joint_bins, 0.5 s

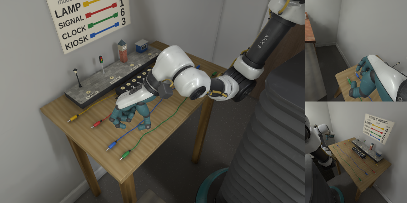R joints 8 11 119 -7 -87 47, 471 -311 151, 21 16 -96, 75 -66 6, 21, tips 16 18 107, 18 64 108, 6 44 74, -9 40 66, -21 39 60. Torso joints 389. Base. Camera 657 44 633, -44 -58 -69, -79 61 -1

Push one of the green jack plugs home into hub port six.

105 119 104 87 163 211 16 128 134 127 128 125 127 128 128 128 128 128 128 128 129 127 128 128 128 128
